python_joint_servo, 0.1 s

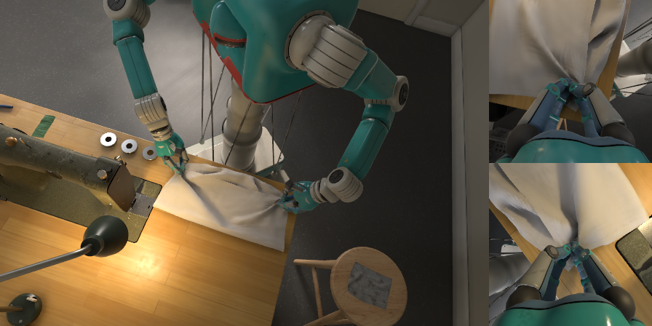R joints 62 1 -85 70 73 -43 115, 332 180 772, -9 55 -83, 78 -49 -40, 0, tips 0 -2 123, 5 0 127, 0 6 122, -7 0 122. L joints -54 10 29 127 -112 69 -116, 103 410 772, 48 -29 -83, 11 -91 39, 0, tips 0 0 121, 5 0 125, 0 -7 122, -7 0 122. Torso joints 474. Camera 414 576 1643, -28 -34 -90, -88 47 9
right.servo_j([1.089, 0.011, -1.481, 1.215, 1.275, -0.756, 2.014])
right.gripper.move(0.000)
right.move_thumb(0.000, -0.002, 0.123)
right.move_index(0.005, 0.000, 0.127)
right.move_middle(0.000, 0.006, 0.122)
right.move_ring(-0.007, 0.000, 0.122)
left.servo_j([-0.950, 0.170, 0.501, 2.224, -1.962, 1.210, -2.033])
left.gripper.move(0.000)
left.move_thumb(0.000, 0.000, 0.121)
left.move_index(0.005, 0.000, 0.125)
left.move_middle(0.000, -0.007, 0.122)
left.move_ring(-0.007, 0.000, 0.122)
torso.move(0.474)

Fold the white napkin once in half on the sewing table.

right.servo_j([1.074, 0.039, -1.502, 1.284, 1.172, -0.751, 2.172])
right.move_thumb(0.000, 0.029, 0.094)
right.move_index(-0.043, 0.000, 0.072)
right.move_middle(0.000, -0.034, 0.077)
right.move_ring(0.033, 0.000, 0.079)
left.servo_j([-0.987, 0.096, 0.490, 2.241, -2.003, 1.169, -2.002])
left.move_thumb(0.000, -0.029, 0.094)
left.move_index(-0.038, 0.000, 0.074)
left.move_middle(0.000, 0.031, 0.079)
left.move_ring(0.033, 0.000, 0.080)
